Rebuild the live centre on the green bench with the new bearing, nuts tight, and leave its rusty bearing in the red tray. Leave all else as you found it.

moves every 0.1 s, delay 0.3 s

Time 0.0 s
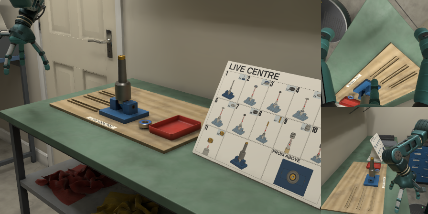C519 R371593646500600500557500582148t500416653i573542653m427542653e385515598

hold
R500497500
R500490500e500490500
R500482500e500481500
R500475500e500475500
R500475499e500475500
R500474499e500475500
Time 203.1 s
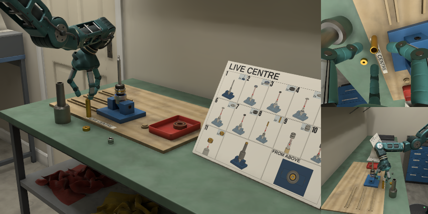C519 R433612620500600500600500493051t500467652i529517652m471517653e419548562

R499517500t500505500i496498500
R500517500t500505500i496498500m504498500
R501513500t500503499i497498499m503498499
R501509500t500509497i488493495m511494496
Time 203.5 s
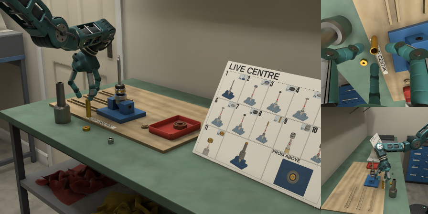C519 R432616620500600500600500493040t500471652i524514652m476514652e419548562

Rt500501500i499499500m501499500
R499502500t500508497i491495496m509495496
Rt500497502i504503503m496502503
hold
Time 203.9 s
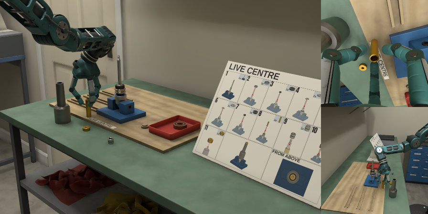C519 R433621620500600500600500493025t500478651i517510650m482510650e419546563

Rt500498502i503502503m497502503
Rt500504501i497498501m503498501
Rt500505500
Rt500505500i495497500m505497500
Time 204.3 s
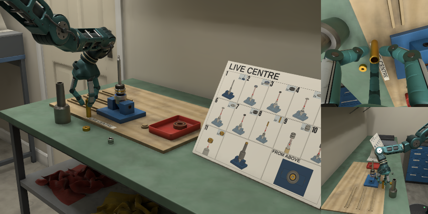C519 R432621620500600500600500493029t500477652i519511652m481511652e419546563

Rt500505500i495497500m505497500
Rt500505500i495497500m505497500
Rt500505500i495497500m505497500
Rt500504498i494497497m506497497
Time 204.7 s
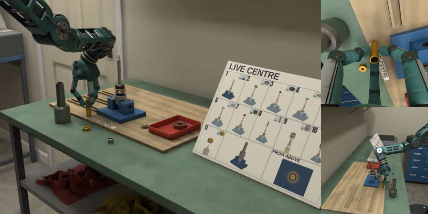C519 R432621620500600500600500493018t500482652i515509653m485509653e419546563

Rt500512494i484491490m516491490
Rt500519489i475486482m524486482
R501499500t500519489
R500494500t500515492i481489488m518489488
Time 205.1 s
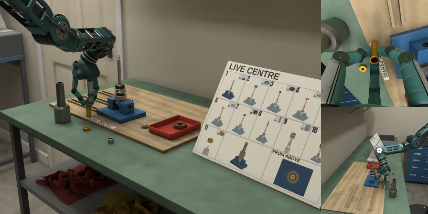C519 R432621620500600500600500493013t500485653i513508654m487507653e419546563

R500488500
R501482500
R504476501500501500500
R508466502500507500500t500516491i479487485m521488486
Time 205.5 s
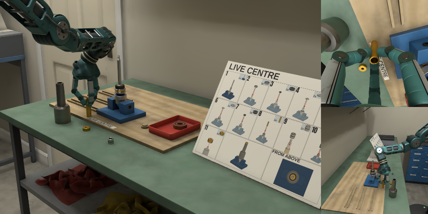C519 R432619620500600500600500493011t500486652i512507653m488507652e419547563

R511457503500514500500t500518490i476486483m523487484
R514451504500520501500t500520488i474485480m525485481
R516449504500524501500i474485481
R518448504500526501500
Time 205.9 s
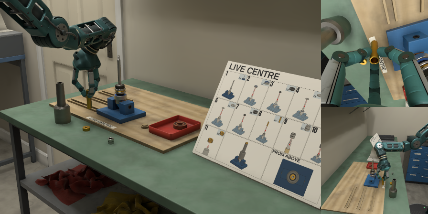C519 R435608621500600500599500487011t500486652i512507653m488507652e420548561

R518449504500526500500
R519449504500524500500
R520450504499523500500
R524451504499520500500
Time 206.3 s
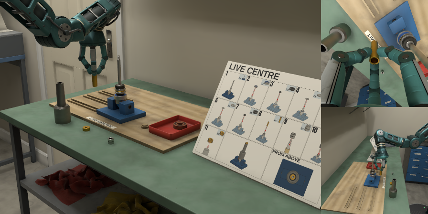C519 R441587623499600501589501454011t500486652i512507652m488507652e424546561

R527456504499517500500
R529471502500514499500
R529486501500512499500
R522500500500508500500
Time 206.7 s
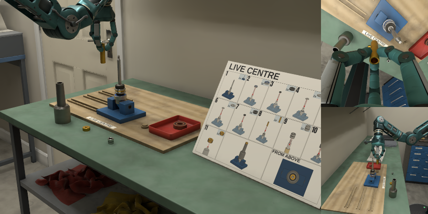C519 R450566625499600500571501429011t500486652i512507652m488507652e430538565

R514506500500504500500
R505507500
hold
hold
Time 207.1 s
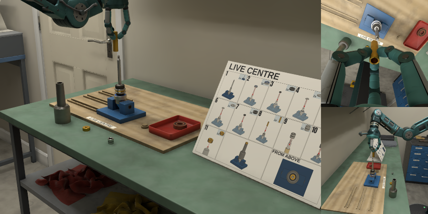C519 R461562625499600500559500420011t500486652i512507652m488507652e435534565

hold
R500504500
R501509500
R500512500
